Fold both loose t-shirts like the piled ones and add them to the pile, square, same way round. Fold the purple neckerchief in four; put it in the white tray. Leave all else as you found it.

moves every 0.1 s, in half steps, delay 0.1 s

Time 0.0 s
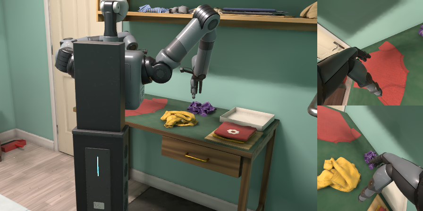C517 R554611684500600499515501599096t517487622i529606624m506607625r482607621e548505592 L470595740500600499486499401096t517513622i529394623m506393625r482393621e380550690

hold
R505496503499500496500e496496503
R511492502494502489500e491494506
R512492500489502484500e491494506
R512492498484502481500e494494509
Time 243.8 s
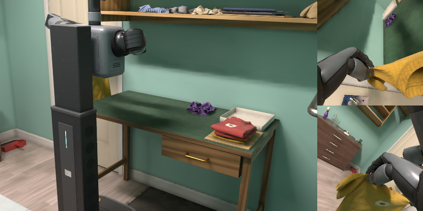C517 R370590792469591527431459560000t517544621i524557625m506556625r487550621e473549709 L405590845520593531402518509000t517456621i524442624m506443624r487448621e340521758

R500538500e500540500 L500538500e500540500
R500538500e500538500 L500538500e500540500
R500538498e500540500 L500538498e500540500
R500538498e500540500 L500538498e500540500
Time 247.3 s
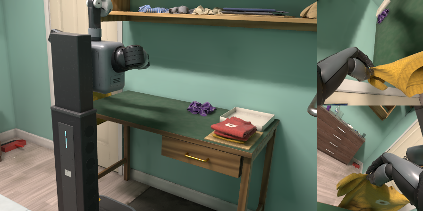C517 R376619788473593524430463562000t517544621i524557625m506556625r487550621e478570709 L412619842518594528402516511000t517456621i524442624m506443624r487448621e343545761

R522532487495500497500 L524528489498502502500
R524528485495500495500 L526528487498502502500
R527526484497500495500 L527526484496502503500
R527524484497498495500 L529524484496504503500
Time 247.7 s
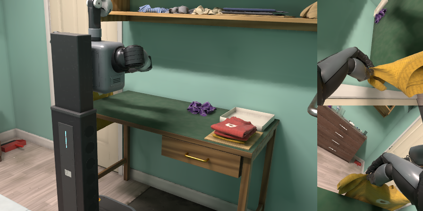C517 R381626786475594522429467563000t517544621i524557625m506556625r487550621e482573707 L416626839517595526402514512000t517456621i524442624m506443624r487448621e345548763

R531524484495498495500 L531522484497504505500
R531522482495498495500 L531522482
R531520482 L531520482496502503500
R529520482497498496500 L533520481496504503500
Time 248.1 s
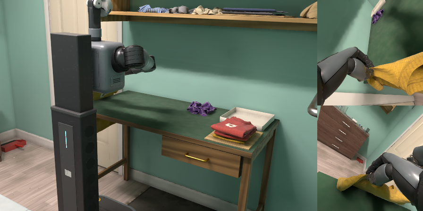C517 R388631782478596519428471563000t517544621i524557625m506556625r487550621e487573706 L423631836515596523402512514000t517456621i524442624m506443624r487448621e349550764

R531522482495498495500 L533520483496504503500e525502511
R533520483495498495500 L533520483496502503500
R531520482495498495500 L533520481496502503500
R533520481495500495500 L535520479497504505500
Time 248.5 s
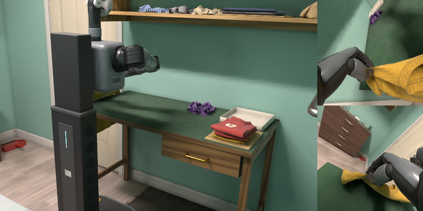C517 R395636779481597516426475562000t517544621i524557625m506556625r487550621e493572705 L430636832513597520402510515000t517456621i524442624m506443624r487448621e353551767

R533516479495500495500e525488495 L535516481
R535512479495498495500e527482494 L537512480498502502500
R536510478496498493500e529480492 L538508478496502503500
R536508478497500495500e527482493 L540506478496502503500
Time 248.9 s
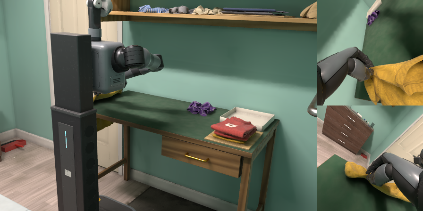C517 R402640774484598512425480563000t517544621i524557625m506556625r487550621e498571703 L437640828511598517402508517000t517456621i524442624m506443624r487448621e357552768

R538506478495500495500e529482490 L540506478496502503500
R540506476495498495500e529480490 L540506478496502503500
R538504476495498495500 L540504478496500503500
R538504478495500493500 L540504478496500503500
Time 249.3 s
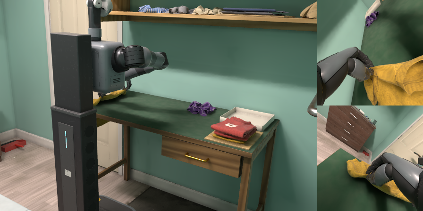C517 R411641769488599510424485563000t517544621i524557625m506556625r487550621e505567701 L446641823509599514402506519000t517456621i524442624m506443624r487448621e363552770

R538504478495500493500 L540504476496502503500
R538506476495500495500 L540504476496502501500e532496508
R538504476495500495500 L540504478496502501500e534494505
R540506478495498493500 L540504478496500503500e531496504
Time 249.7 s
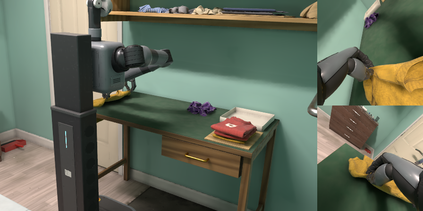C517 R419642765492599506423490563000t517544621i524557625m506556625r487550621e510563699 L455642818508599511402505519000t517456621i524442624m506443624r487448621e369552771

R540506478495498493500 L542504477496500503500
R538504476495500495500 L542504477496502503500
R538504476495500495500 L538504478496502503500
R540506476495500495500 L540504476496500503500
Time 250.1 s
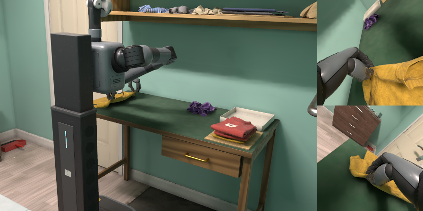C517 R428643760496600503422495563000t517544621i524557625m506556625r487550621e515558696 L464643813506600508402504520000t517456621i524442624m506443624r487448621e376552772

R538504476497500495500 L542504475496500503500
R538504474 L542502475
R540504474 L540502476498500500500
R542504473e525484474 L540502474e533496500
